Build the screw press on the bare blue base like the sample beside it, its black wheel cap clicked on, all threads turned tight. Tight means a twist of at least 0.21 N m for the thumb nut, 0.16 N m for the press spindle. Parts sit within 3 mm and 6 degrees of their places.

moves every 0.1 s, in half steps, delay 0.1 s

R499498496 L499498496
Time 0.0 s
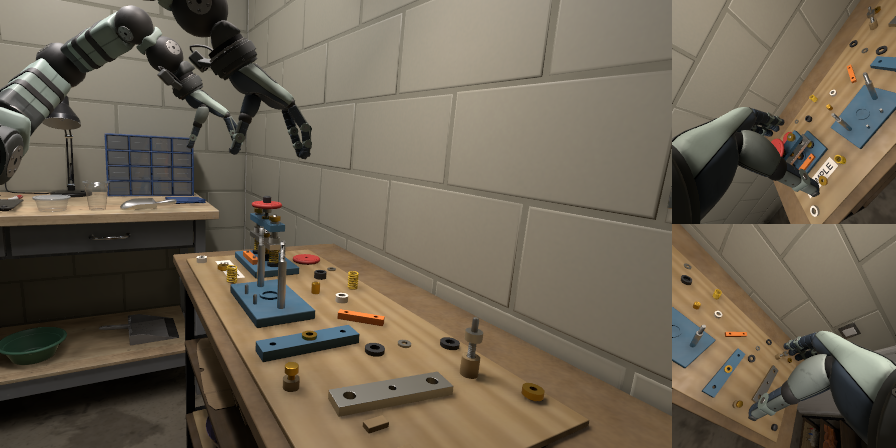C512 R475504404500600500593500536080t513490603i518589604m503590605r489590602e423448333 L433507478499600499407499464080t513510603i518411604m503411605r489410602e348469483

B504502502
B513509507
B525518513
B535526519
B543532523
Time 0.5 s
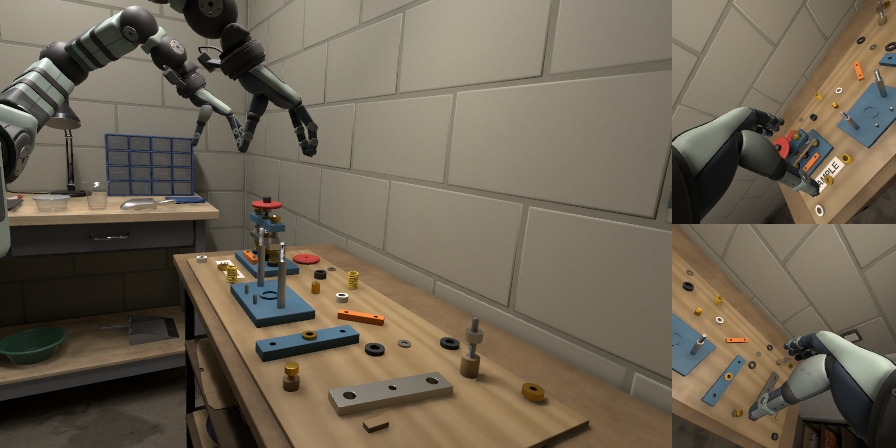C512 R478504412500600501592499538080t513490603i518589604m503590605r489590602e428448340 L434506485500600500408500462080t513510603i518411604m503411605r489410602e350469488

B547535525
B547534525
B543531523
B535525519
B525518513
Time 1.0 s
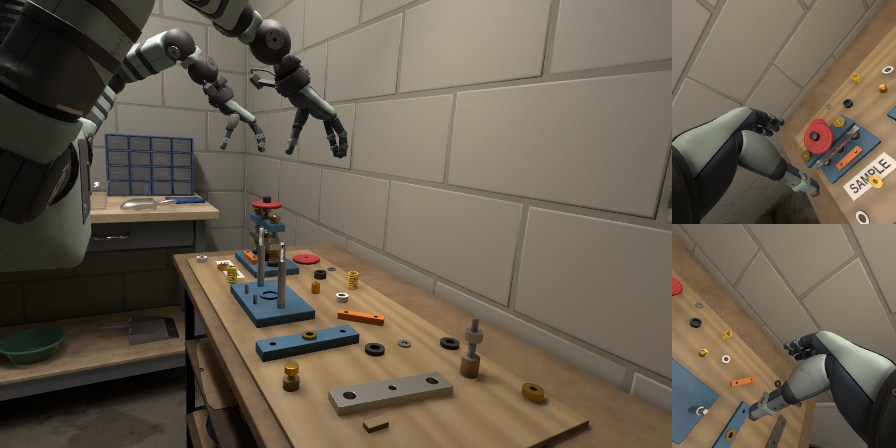C512 R490505451500600500589500546080t513490603i518589604m503590605r489590602e445448371 L440508520499600499411499454080t513510603i518411604m503411605r489410602e354469512

B513509507
hold
hold
L498496492
R501502502
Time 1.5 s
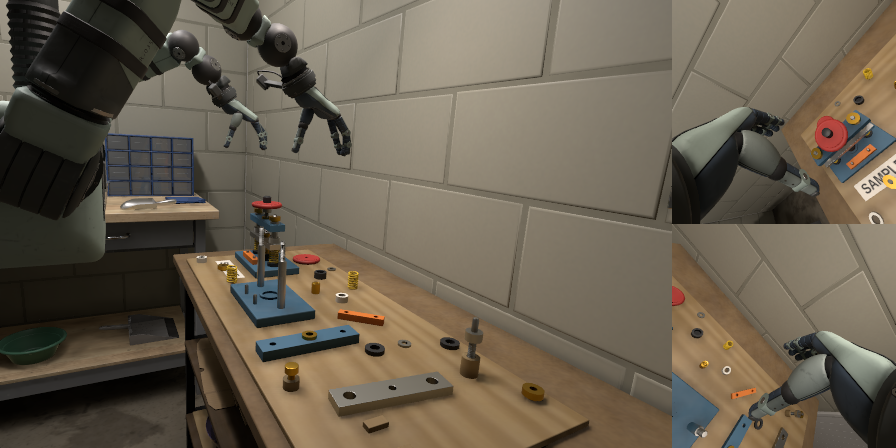C512 R491504456500600501588500548080t513490603i518589604m503590605r489590602e449448379 L440506524500600500412499452080t513510603i518411604m503411605r489410602e355468519

hold
hold
hold
hold
hold
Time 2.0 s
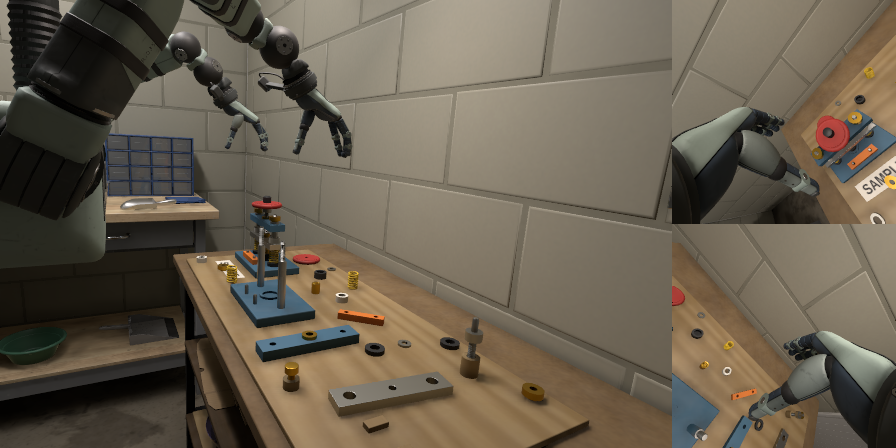C512 R491504457500600500588500548080t513490603i518589604m503590605r489590602e449448380 L440507526499600499412499452080t513510603i518411604m503411605r489410602e355469519

hold
hold
Ri499500500m500492500r500497501
Ri497500500m500471494r500480499
Ri496500500m501454476r501451484
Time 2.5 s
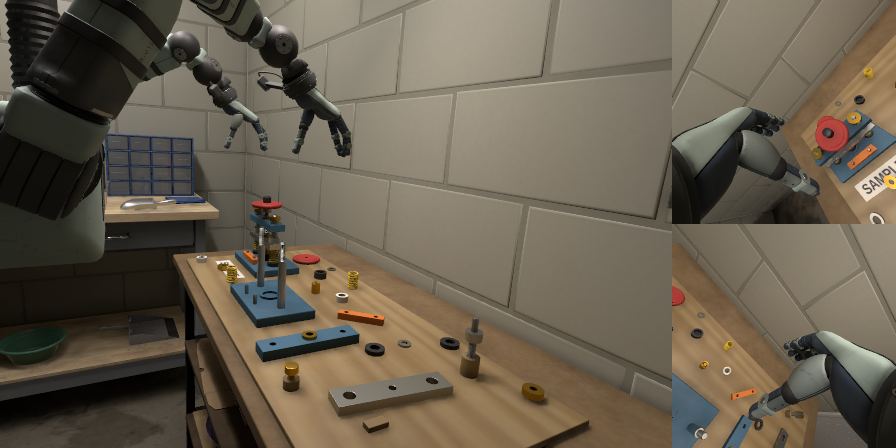C512 R491504457500600500588500548080t513490603i517589604m503584605r489588603e449448380 L440507525499600499412499452080t513510603i518411604m503411605r489410602e355469519

Ri496500500m502459464r502450462
Rm502478468r502469458
hold
Rm500498494
Rm500499495r500500495
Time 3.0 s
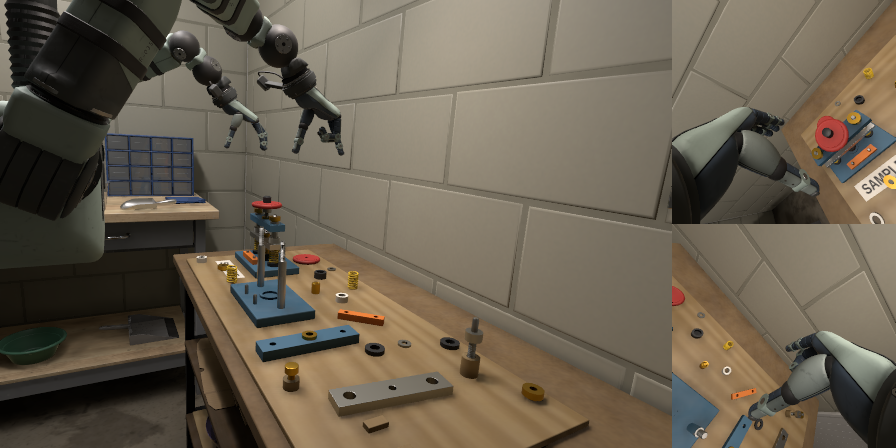C512 R491504457500600500588500548061t513490603i513589604m505537566r491534560e449448380 L440507525499600499412499452080t513510603i518411604m503411605r489410602e355469519

hold
Lr500503501
Li501500500m501500500r500520500
Li502500500r501549484
Lm502500500r502550462
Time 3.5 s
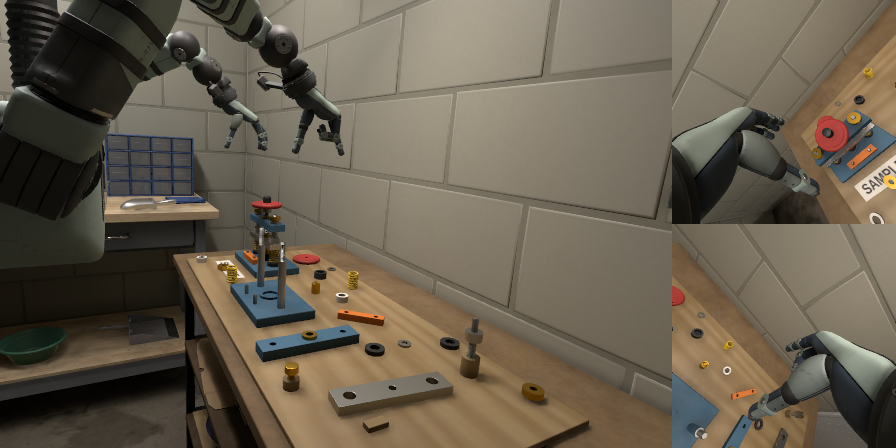C512 R491504457500600500588500548060t513489603i513589604m505536562r491534556e449448380 L440507525499600499412499452080t513510603i518411604m504411605r489424603e355469519

Lr502532458
hold
hold
Lr500500495
R501502496 L501500496r500499496
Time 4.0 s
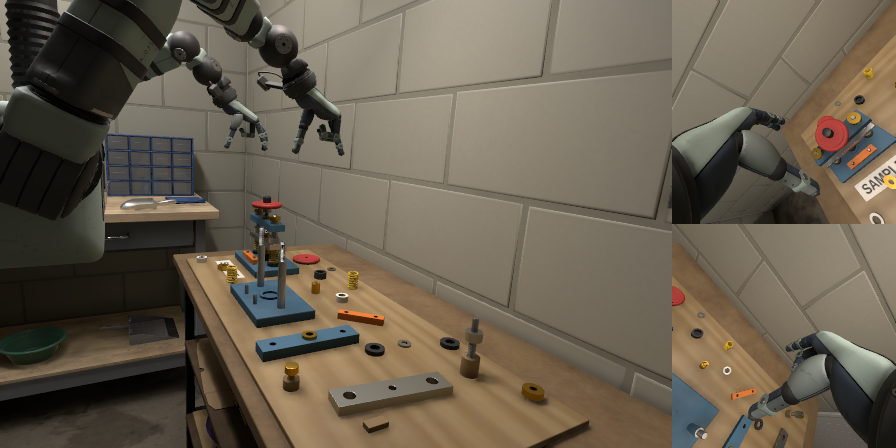C512 R491504457500600500588500548060t513489603i513589604m505536562r491534556e449448380 L440507525499600499412499452080t513511603i520411604m505411605r491467559e355469519

R503512489503498501500 L510508492497498499500
R508526480505494503500t500502501i500493502 L521520487t500498501i500505501m500502500
R519544468508490506500t500506501i500490498 L537534477495496497500t500494501i500509501m500506500
R526562458511488507500t500508500i500488493 L553546470492494494500t500491501i500511501m500509500
R531580448514486510500t500510496i500490488 L567560465489494493500t500490501i500510500m500510500
